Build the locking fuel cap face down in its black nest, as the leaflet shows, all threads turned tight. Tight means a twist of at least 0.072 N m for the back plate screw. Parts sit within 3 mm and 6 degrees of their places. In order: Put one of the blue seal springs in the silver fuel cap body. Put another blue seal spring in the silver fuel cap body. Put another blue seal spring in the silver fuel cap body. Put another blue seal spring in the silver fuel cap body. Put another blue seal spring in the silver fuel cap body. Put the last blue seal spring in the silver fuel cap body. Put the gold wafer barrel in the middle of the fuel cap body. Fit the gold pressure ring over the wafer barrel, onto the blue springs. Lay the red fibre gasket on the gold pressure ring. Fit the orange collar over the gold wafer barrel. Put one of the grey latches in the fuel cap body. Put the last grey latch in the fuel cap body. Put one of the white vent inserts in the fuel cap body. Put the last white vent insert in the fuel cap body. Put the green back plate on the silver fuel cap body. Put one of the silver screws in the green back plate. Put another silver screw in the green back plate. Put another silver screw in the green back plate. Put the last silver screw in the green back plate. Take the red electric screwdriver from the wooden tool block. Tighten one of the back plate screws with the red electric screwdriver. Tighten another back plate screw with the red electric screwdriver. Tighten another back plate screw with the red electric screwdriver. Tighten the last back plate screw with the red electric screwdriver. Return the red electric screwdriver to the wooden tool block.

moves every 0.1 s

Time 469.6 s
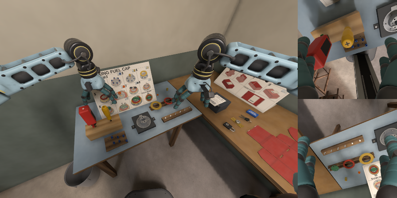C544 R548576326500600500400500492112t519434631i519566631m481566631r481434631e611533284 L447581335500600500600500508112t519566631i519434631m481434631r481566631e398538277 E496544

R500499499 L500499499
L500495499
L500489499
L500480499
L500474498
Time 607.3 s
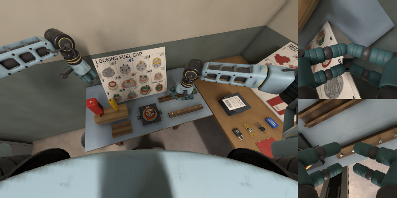C560 R550626328500600500599500486015t519484609i519516609m481516609r481484609e611549288 L427604341499600501415499553000t519506609i519493609m481489610r481511610e388541274 E500560

L570497464499516499500
L571499464499516499500
L571499464499516499500
L571499464499516499500
L571499464499516499500
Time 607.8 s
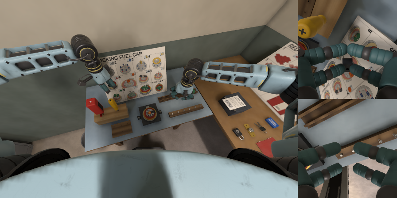C560 R550626328500600500599500486015t519484609i519516609m481516609r481484609e611549288 L453604328500600500428499569000t519506609i519493609m481489610r481511610e392538281 E500560

L571500463499516499500e531495532
L571501463500516499500e537495534
L571501464500516499500e543494535
L569508465500516499500
L566520467500516499500
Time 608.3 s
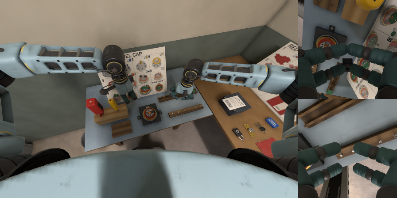C560 R550626328500600500599500486015t519484609i519516609m481516609r481484609e611549288 L480605315499600501444499583000t519506609i519493609m481489610r481511610e406536293 E500560

L556536472499516499500
L543552478499516499500
L529564486500516499500
L518571491500515499500
L511570494500514499500
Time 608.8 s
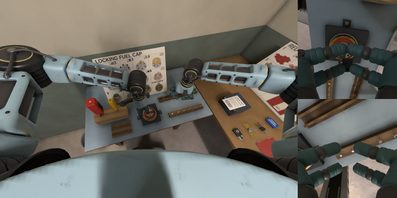C560 R549626328500600500599500486015t519484609i519516609m481516609r481484609e611549288 L494626309499600499462500592000t519506609i519493609m481489610r481511610e421545302 E500560

L507564496501513499500e518531504
L505551497501510499500e514525502
L503536498e510516501
L501522498
hold
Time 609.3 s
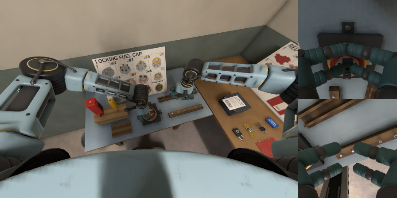C560 R549626328500600500599500486015t519484609i519516609m481516609r481484609e611549288 L495643308499600500472500596000t519506609i519493609m481489610r481511610e427555303 E500560

hold
hold
Lr500496497
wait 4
L499500500
hold
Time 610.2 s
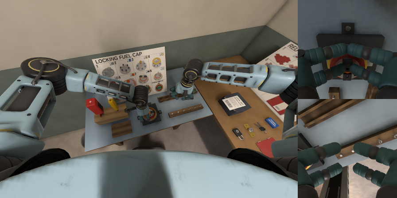C560 R549626328500600500599500486015t519484609i519516609m481516609r481484609e611549288 L495643308500600500472500596000t519506609i519493609m481489610r481511610e427555303 E500560

hold
L499500499
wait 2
L500501499500501500500
L500503499
L500504499500502500500
L500505499
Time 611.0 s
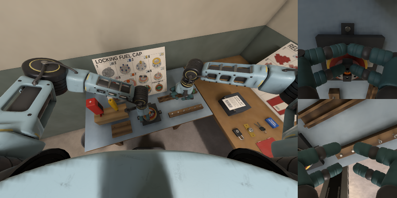C560 R549626328500600500599500486015t519484609i519516609m481516609r481484609e611549288 L495644308500600500473500596000t519506609i519493609m481489610r481511610e427556303 E500560

L500505500500502499500
L500505500t500500499
hold
L500503500500501500500t500499499
L500502500
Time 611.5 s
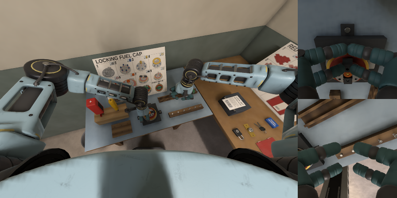C560 R550626328500600500599500486015t519484609i519516609m481516609r481484609e611549288 L496646308501600500474500597000t519507608i519493609m481489610r481511609e427557303 E500560

hold
hold
R497509492500501500500i500499499r500501499
R493520485500503500500t500501500i500499500m500498500r500501500 L499499499t500502500i500499499m500502498r500498498
R489534476500505500500 L499495499t500506501i500494500m500498499r500502499
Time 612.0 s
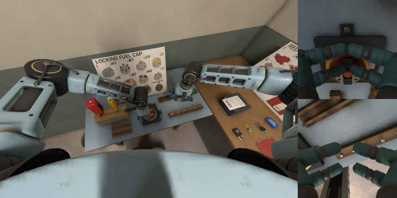C560 R549629326500600500599500485015t519485609i519515609m481515609r481485609e611550288 L495646308500600500475500597000t519507608i519493609m481489610r481511609e427557303 E500560

R485544469500507500500r500501500 L499488499t500509500i500491500m500495499r500504499
R484545468500507500500 L495475499t500508501r500505500
R485542470500507500500 L491462498500501500500
R490532479 L486448498500502500500
R494523487 L483438498
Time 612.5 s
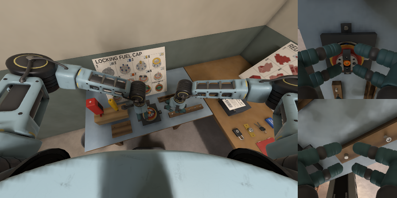C560 R544645316500600499597500477014t519485609i519515609m481514609r481485609e608557289 L493634308501600500476500597015t519516609i519484609m481484609r481516609e423551302 E500560

R498513494 L481431498500502501500
L480428497500503501500e472460487
Re499500501 L479427497
L478427497499503501500
L472430497
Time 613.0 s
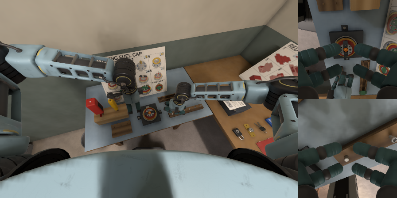C560 R543647315500600500597500476014t519485609i519515609m481514609r481485609e607559290 L485607308500600501479499598016t519516609i519484609m481484609r481516609e412537297 E500560

L464435496499503500500
L451447496499503500500
L440460495
L431475494499503501500
L427486494
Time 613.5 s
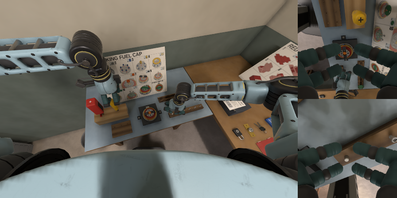C560 R544647316500600500597500476014t519485609i519515609m481514609r481485609e607559290 L465589307501600501482499598016t519516609i519484609m481484609r481516609e395532282 E500560

L425494494499503501500
L424499493
L424503493499503501500
L424508493
L428519493500503502500
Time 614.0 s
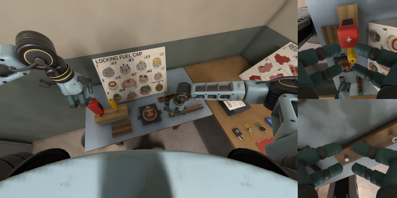C560 R544647316500600500597500476014t519485609i519515609m481514609r481485609e607559290 L437590305502600500486500599016t519516609i519484609m481484609r481516609e380540257 E500560

L433531494
L443545494500502502500
L452556495500502502500
L461564496500503502500
L467567496
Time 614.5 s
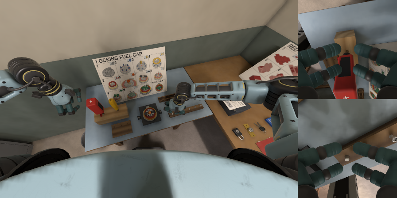C560 R544647316500600500597500476014t519485609i519515609m481514609r481485609e607559290 L417608304501600500489500599016t519516609i519484609m481484609r481516609e377546239 E500560

L471564496500503501500e501506492
L476557496e501505497
L483540497e500504499
L490523497501501501500e500502500
L496510498e501502500
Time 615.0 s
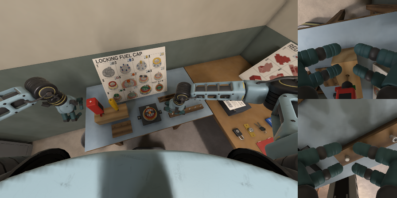C560 R544647316500600500597500476014t519485609i519515609m481514609r481485609e608559290 L410625303501600500491501600016t519516609i519484609m481484609r481516609e377548238 E500560

hold
hold
hold
hold
R500503500
R500507501
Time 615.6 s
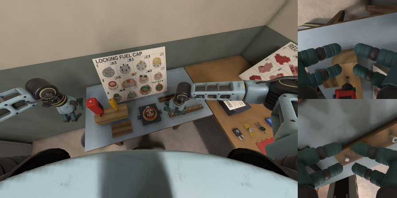C560 R544647316500600500597500476014t519485609i519515609m481514609r481485609e607559290 L409626303500600500491500600016t519516609i519484609m481484609r481516609e377548237 E500560

R500509501
R501509501
R501506500
hold
R501501499501500500500
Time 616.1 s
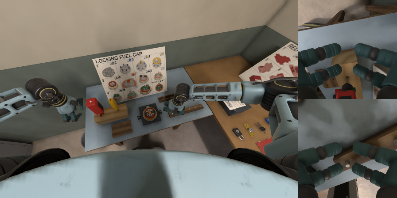C560 R544650316500600500597500476014t519485609i519515609m481514609r481485609e606560290 L409626303500600500491500600016t519516609i519484609m481484609r481516609e377548237 E500560

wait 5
R501500499
hold
hold
Rt500505500i500495500m500495500r500505500
hold
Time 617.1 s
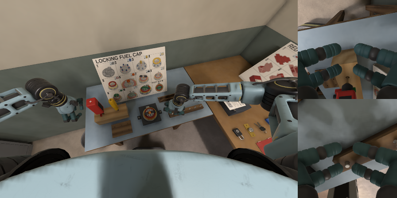C560 R544651316500600500597500476012t519486609i519514609m481514609r481486609e607560290 L409626303500600500491500600016t519516609i519484609m481484609r481516609e377548237 E500560

Rt500505500i500495500m500495500r500505500
Rt500505500i500495500m500495500r500505500
Rt500505500i500495500m500495500r500505500
Rt500505500i500495500m500495500r500505500
Rt500500499i500499499m500499499r500501499
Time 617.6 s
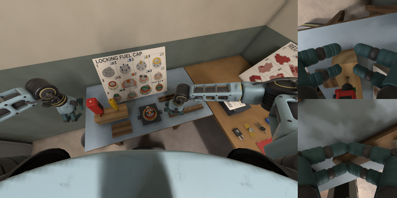C560 R544650316500600500597500476000t519494610i519507610m481507610r481492610e607560290 L409626303500600500491500600016t519516609i519484609m481484609r481516609e377548237 E500560

Rt500500498i500499498m500499498r500501498
hold
Ri500498498m500498498r500502498
R501499499t500501499i500498498m500497498r500503498
R501496499i500499499m500499499r500502499
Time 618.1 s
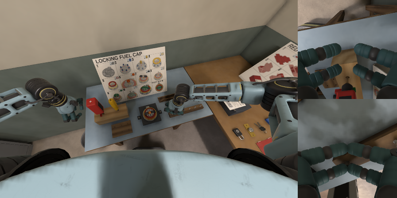C560 R544650316500600500597500476000t519493608i519507608m481507609r481492609e607560290 L409626303500600500491500600016t519516609i519484609m481484609r481516609e377548237 E500560

R501493499
R501490499
R500490499
Rr500501499
Rm500498499
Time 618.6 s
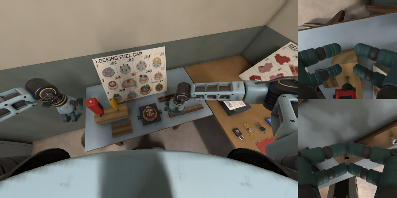C560 R544648316500600500597500476000t519493608i519507608m481508609r481493609e607559290 L409626303500600500491500600016t519516609i519484609m481484609r481516609e377548237 E500560

hold
hold
hold
R488490498500496500500
R474480497500492500500
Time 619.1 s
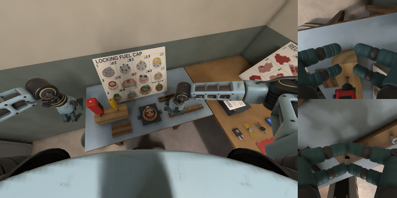C560 R543647316500600500597500477000t519493608i519507608m481507609r481492609e607559290 L409626303500600500491500600016t519516609i519484609m481484609r481516609e377548237 E500560

R455474495500487500500
R442474494500484500500
R433482492500482500500e449499530
R429490491500481500500e441502529
R433498491500482501500
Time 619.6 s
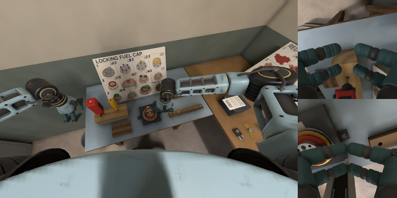C560 R522639314501600500600499497000t519493608i519507608m481507609r481492609e592558300 L409626303500600500491500600016t519516609i519484609m481484609r481516609e377548237 E500560

R443502492500485501500
R462506494500490501500
R479508495
R492507497
hold
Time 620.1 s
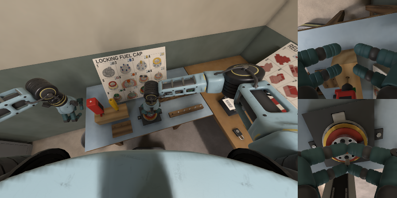C560 R507641312501600500599499510000t519493608i519507608m481507609r481492609e579561304 L410626303500600500491500600016t519516609i519484609m481484609r481516609e378548237 E500560

hold
hold
hold
R501501500499500500500
R501503500
R501504500498500500500
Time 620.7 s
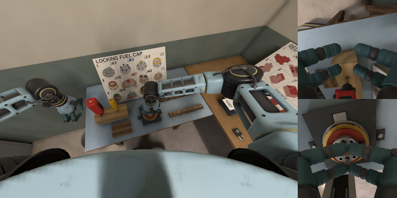C560 R507642312500600499599500510000t519493608i519507608m481507609r481492609e579561304 L409626303500600500491500600016t519516609i519484609m481484609r481516609e377548237 E500560

R501505499498500500500
R501504499497500500500
R501504499
R501503500498500500500
hold
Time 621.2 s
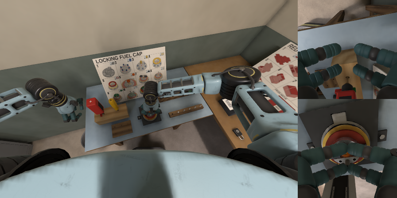C560 R507644312500600496599500510000t519493608i519507608m481507609r481492609e578562303 L409626303500600500491500600016t519516609i519484609m481484609r481516609e377548237 E500560

hold
hold
hold
R501501499t500499500i500500499m500499499r500501499
R501502499t500496501i500503501m500503500r500498500
Rt500493501i500506501m500506500r500494500
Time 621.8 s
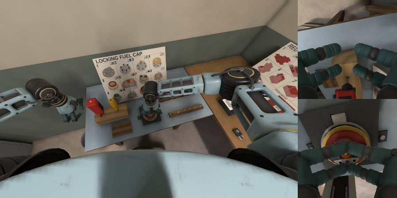C560 R507644312500600496599500510000t519492608i519507608m481507608r481492609e578563303 L409626303500600500491500600016t519516609i519484609m481484609r481516609e377548237 E500560

Rt500493501i500507501m500507501r500493501
R501496499
R503491499
R516489501501503500500r500499500
R531490503501506500500
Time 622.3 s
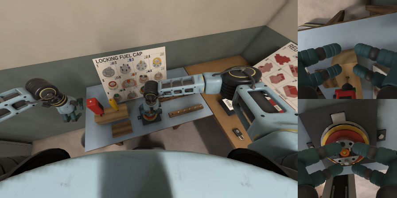C560 R508643312500600496600500510013t519485609i519514609m481514609r481486609e579562303 L409626303500600500491500600016t519516609i519484609m481484609r481516609e378548237 E500560

R548492506501510500500
R561494508501513500500
R568497509502515500500
R571499509502515500500
R571505508502515500500
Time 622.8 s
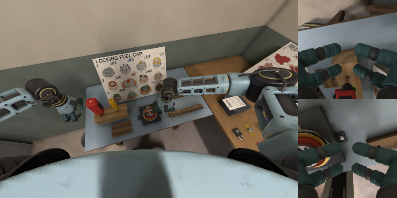C560 R529641316499600498600501494013t519485609i519514609m481514609r481486609e598558297 L409626303500600500491500600016t519516609i519484609m481484609r481516609e377548237 E500560

R569509507501515499500
R562513506501514499500
R552514505501511499500e526497477
R535514503501507499500
R520512502
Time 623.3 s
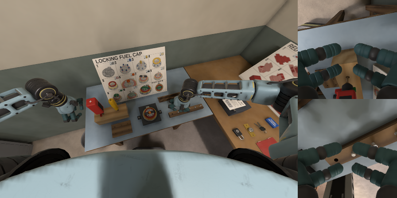C560 R551645319499600500597501477013t519485609i519514609m481514609r481486609e612557286 L409626303500600500491500600016t519516609i519484609m481484609r481516609e377548237 E500560

R508508500
R503505500
R501502499
hold
hold
R500503499
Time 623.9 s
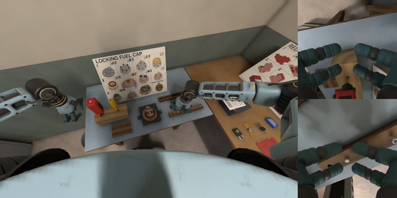C560 R553647319500600500597500476013t519485609i519514609m481514609r481486609e613557286 L409626303500600500491500600016t519516609i519484609m481484609r481516609e377548237 E500560

R500506500
R500509500
R501509500
hold
R501503499
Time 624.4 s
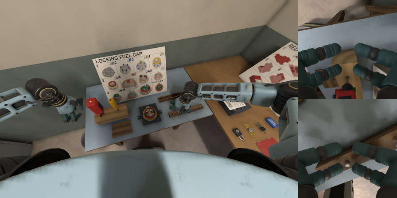C560 R553650319500600500597500476013t519485609i519514609m481514609r481486609e612558286 L409626303500600500491500600016t519516609i519484609m481484609r481516609e377548237 E500560

hold
hold
hold
Rt500505500i500495500m500495500r500505500
hold
Rt500505500i500495500m500495500r500505500
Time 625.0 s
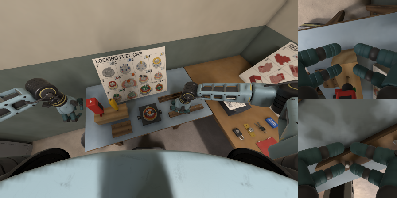C560 R553651319500600500597500476006t519489609i519511609m481511609r481489609e612559286 L409626303500600500491500600016t519516609i519484609m481484609r481516609e377548237 E500560

Rt500505500i500495500m500495500r500505500
Rt500505500i500495500m500495500r500505500
Rt500505500i500495500m500495500r500505500
Rt500500499i500499499m500498498r500501498
Ri500499498r500501498
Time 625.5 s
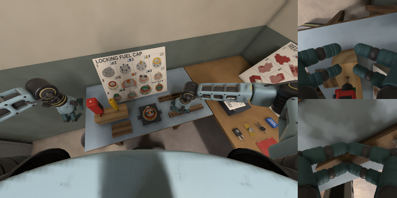C560 R553650319500600500597500476000t519493609i519507610m481507610r481492610e612559286 L409626303500600500491500600016t519516609i519484609m481484609r481516609e377548237 E500560

Rt500499498
Rt500501499i500498498m500498498r500503498
R500499499t500502498i500497497m500496497r500504497
R500496499t500503498r500505496
R500493499t500502499i500498499r500504498
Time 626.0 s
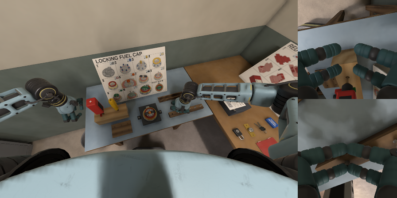C560 R553650319500600500597500476000t519493608i519506607m481507609r481493609e612559286 L409626303500600500491500600016t519516609i519484609m481484609r481516609e377548237 E500560

R501490499t500501500i500499500m500498499r500502499
R501490499
Ri500499500
hold
hold
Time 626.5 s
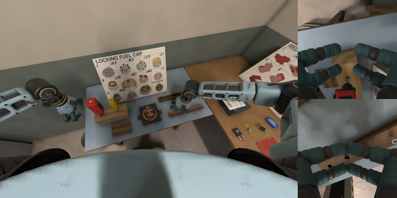C560 R553647319500600500597500476000t519493608i519507608m481507609r481492609e613557285 L409626303500600500491500600016t519516609i519484609m481484609r481516609e377548237 E500560

Ri500499499
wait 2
R486491500500497500500
R471483501500494500500
R453475501500490500500
R441473502500488500500
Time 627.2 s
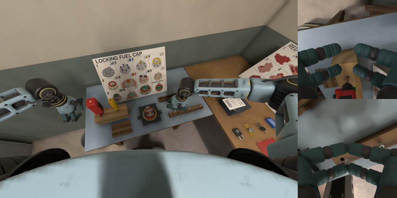C560 R544643320500600500598500482000t519493608i519507608m481507609r481492609e609557289 L409626303500600500491500600016t519516609i519484609m481484609r481516609e377548237 E500560

R432478501500486500500e453496535
R427486501500485500500e445499535
R425494501500485500500e439503532
R425499501500485501500e436509526
R432502500500487501500
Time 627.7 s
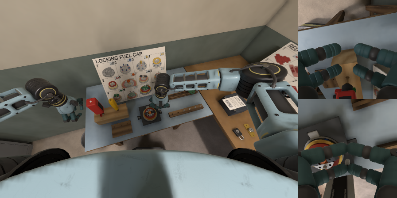C560 R517639320501600499600499502000t519493608i519507608m481507609r481492609e589557301 L409626303500600500491500600016t519516609i519484609m481484609r481516609e377548237 E500560

R443504500501489501500
R462507500501492501500
R479509499
R492508499
hold
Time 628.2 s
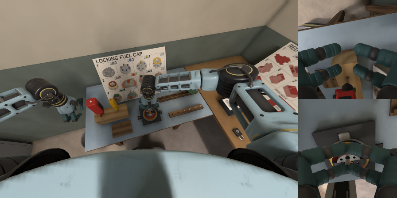C560 R505641321500600500599500510000t519493608i519507608m481507609r481492609e575561304 L410626303500600500491500600016t519516609i519484609m481484609r481516609e378548237 E500560

hold
hold
hold
R501501499
R501502500
R501503500
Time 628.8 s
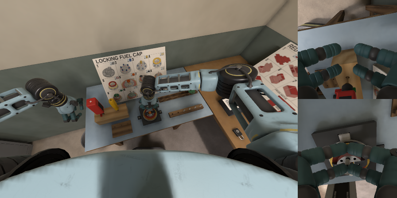C560 R505642321500600500599500510000t519493608i519507608m481507609r481492609e575561304 L409626303500600500491500600016t519516609i519484609m481484609r481516609e377548237 E500560

R501504499
R501504499
R501504499
hold
hold
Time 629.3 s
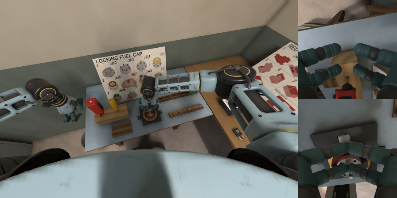C560 R505644321500600500599500510000t519493608i519507608m481507609r481492609e574562304 L409626303500600500491500600016t519516609i519484609m481484609r481516609e377548237 E500560

hold
hold
hold
hold
R501501499t500499500i500500499m500499499r500501499
R501502499t500496500i500503500m500503499r500498499
